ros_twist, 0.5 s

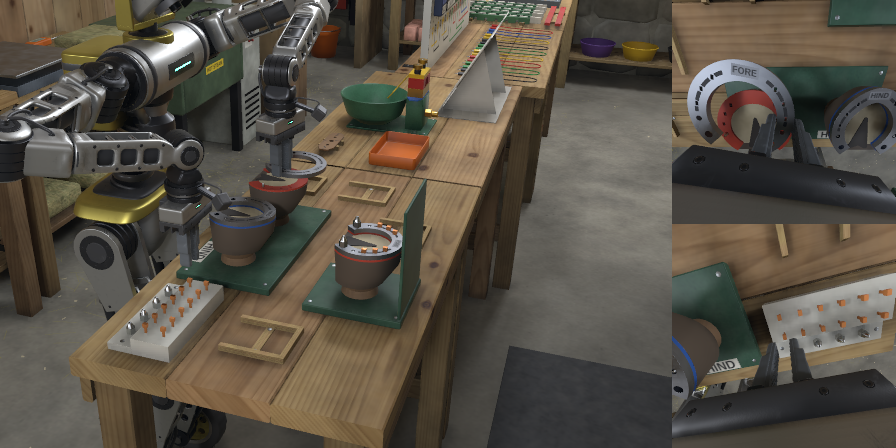R 258 -314 957, 0 0 -100, -5 -100 0, 17. L 335 -18 1027, 0 1 -100, -28 -96 -1, 24. Base. Camera 840 -1457 1653, -23 87 -44, 96 27 2

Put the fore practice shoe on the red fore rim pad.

right_twist: {linear: {x: 0.000, y: 0.000, z: 0.000}, angular: {x: 0.00, y: 0.00, z: 0.00}}
right_gripper: {position: 0.017}
left_twist: {linear: {x: -0.054, y: -0.004, z: -0.029}, angular: {x: -0.03, y: -0.01, z: 0.39}}
left_gripper: {position: 0.000}
cmd_vel: {linear: {x: 0.000, y: 0.000}, angular: {z: 0.000}}
